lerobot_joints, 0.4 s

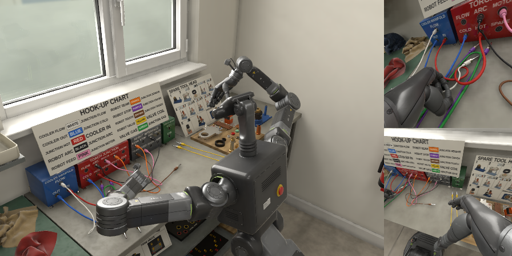R joints 143 72 -88 101 -58 96 -121, 396 -281 332, -27 55 -79, 94 -3 -34, 96, tips 15 -12 123, 21 106 124, 4 106 125, -13 107 122, -28 104 102. L joints 122 65 -125 127 -133 72 -63, 491 298 3, 14 -17 -98, -77 -64 0, 0, tips 19 -42 106, 20 -49 107, 7 -43 68, -9 -40 61, -21 -40 55. Torso joints 168. Base. Camera -432 937 974, 56 -68 -47, -77 -64 2
{"right_j1.pos": 143.1, "right_j2.pos": 71.6, "right_j3.pos": -87.6, "right_j4.pos": 100.8, "right_j5.pos": -58.1, "right_j6.pos": 95.5, "right_j7.pos": -121.1, "right_grip.pos": 100, "right_thumb_x.pos": 15.0, "right_thumb_y.pos": -12.1, "right_thumb_z.pos": 123.1, "right_index_x.pos": 21.1, "right_index_y.pos": 105.7, "right_index_z.pos": 124.2, "right_middle_x.pos": 4.0, "right_middle_y.pos": 106.3, "right_middle_z.pos": 125.3, "right_ring_x.pos": -12.5, "right_ring_y.pos": 106.7, "right_ring_z.pos": 121.6, "right_little_x.pos": -28.1, "right_little_y.pos": 104.4, "right_little_z.pos": 102.2, "left_j1.pos": 122.2, "left_j2.pos": 65.0, "left_j3.pos": -125.0, "left_j4.pos": 127.0, "left_j5.pos": -132.8, "left_j6.pos": 72.1, "left_j7.pos": -63.3, "left_grip.pos": 0, "left_thumb_x.pos": 19.2, "left_thumb_y.pos": -41.5, "left_thumb_z.pos": 105.5, "left_index_x.pos": 19.7, "left_index_y.pos": -49.2, "left_index_z.pos": 106.8, "left_middle_x.pos": 6.6, "left_middle_y.pos": -43.3, "left_middle_z.pos": 68.0, "left_ring_x.pos": -9.4, "left_ring_y.pos": -40.0, "left_ring_z.pos": 61.5, "left_little_x.pos": -20.6, "left_little_y.pos": -40.1, "left_little_z.pos": 55.1, "t1.pos": 168.1, "forward.pos": 0.0, "left.pos": 0.0, "turn_left.pos": 0.0}

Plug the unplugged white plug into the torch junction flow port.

{"right_j1.pos": 143.1, "right_j2.pos": 71.6, "right_j3.pos": -87.6, "right_j4.pos": 100.8, "right_j5.pos": -58.1, "right_j6.pos": 95.5, "right_j7.pos": -121.1, "right_grip.pos": 100, "right_thumb_x.pos": 14.9, "right_thumb_y.pos": -12.0, "right_thumb_z.pos": 123.1, "right_index_x.pos": 21.1, "right_index_y.pos": 105.6, "right_index_z.pos": 124.3, "right_middle_x.pos": 3.9, "right_middle_y.pos": 106.3, "right_middle_z.pos": 125.3, "right_ring_x.pos": -12.6, "right_ring_y.pos": 106.7, "right_ring_z.pos": 121.6, "right_little_x.pos": -28.2, "right_little_y.pos": 104.3, "right_little_z.pos": 102.2, "left_j1.pos": 122.5, "left_j2.pos": 65.5, "left_j3.pos": -125.0, "left_j4.pos": 127.2, "left_j5.pos": -132.6, "left_j6.pos": 72.1, "left_j7.pos": -63.8, "left_grip.pos": 0, "left_thumb_x.pos": 22.1, "left_thumb_y.pos": -65.3, "left_thumb_z.pos": 87.3, "left_index_x.pos": 24.9, "left_index_y.pos": -27.8, "left_index_z.pos": 86.7, "left_middle_x.pos": 6.7, "left_middle_y.pos": -43.9, "left_middle_z.pos": 63.6, "left_ring_x.pos": -9.7, "left_ring_y.pos": -40.5, "left_ring_z.pos": 57.6, "left_little_x.pos": -20.7, "left_little_y.pos": -40.2, "left_little_z.pos": 52.4, "t1.pos": 168.1, "forward.pos": 0.1, "left.pos": 0.0, "turn_left.pos": 0.0}
